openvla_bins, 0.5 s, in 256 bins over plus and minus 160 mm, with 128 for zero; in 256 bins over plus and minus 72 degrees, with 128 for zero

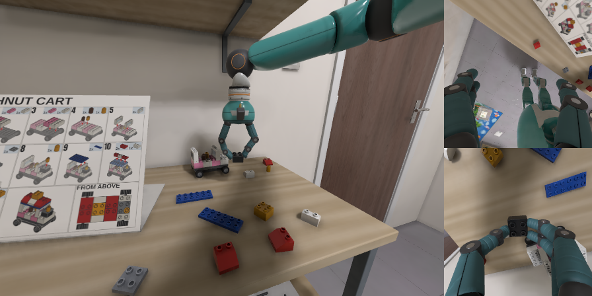R 46 14 446, 0 96 26, -100 1 -1, 26, tips 0 -21 145, 12 21 147, -12 22 146. L -405 -97 -34, 0 96 27, 69 -19 69, 126, tips 0 75 145, 12 -74 147, -12 -74 147. Base. Head -46 15. Camera 239, 0 -96 -26

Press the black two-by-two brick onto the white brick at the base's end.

111 90 177 128 192 146 22 128 128 128 128 128 128 128 128 128 128 128 128 128 128 128 255 128 128 128 128 128 128 128 128 128 128 128 128 128 128
